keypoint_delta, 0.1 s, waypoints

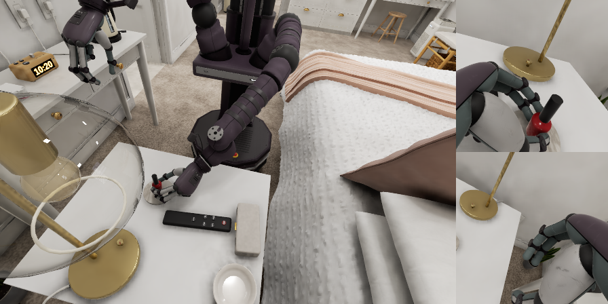R -320 310 543, 0 100 0, -42 0 -91, 45, tips 15 12 140, 24 71 140, 6 72 141, -9 32 70, -22 32 62. L -178 596 372, -84 54 7, 9 2 100, 22, tips 15 -20 140, 25 -58 141, 5 -57 140, -9 -36 58, -23 -36 51. Camera 1298, 6 74 67, 100 -8 0

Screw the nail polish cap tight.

R498500500500500497504500505t499499500i500500501m500500500r500500499l500500500 L500501501498500484501501512t503472492i496517492m500513494r500501500l500500500
